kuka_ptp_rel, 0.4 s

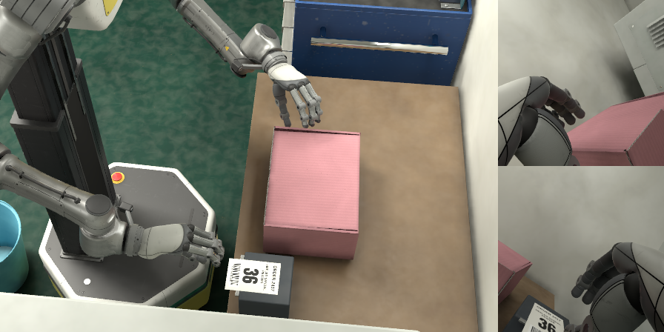R joints -38 15 15 116 108 -18 -85, 365 -423 932, 71 2 -71, 71 1 71, 34, tips 14 25 134, 25 74 136, 6 75 135, -11 75 131. L joints 3 15 -39 78 -44 21 68, 510 -26 913, 31 -66 -68, -56 45 -69, 80, tips 11 -3 134, 25 -99 136, 6 -99 135, -12 -99 131. Torso joints 945. Base. Camera 554 -1181 2315, -8 58 -81, 99 13 0

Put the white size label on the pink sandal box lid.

R: PTP_REL {A1 0.55, A2 -1.69, A3 1.43, A4 -0.92, A5 0.96, A6 -2.11, A7 -2.30}
R: GRIP(29.8)
R: SET_thumb({thumb_x -0.7, thumb_y -0.2, thumb_z 0.0})
R: SET_index({index_x -0.4, index_y -3.2, index_z -0.2})
R: SET_middle({middle_x 0.0, middle_y -1.3, middle_z 0.0})
R: SET_ring({ring_x 0.0, ring_y -0.9, ring_z 0.0})
L: GRIP(79.6)
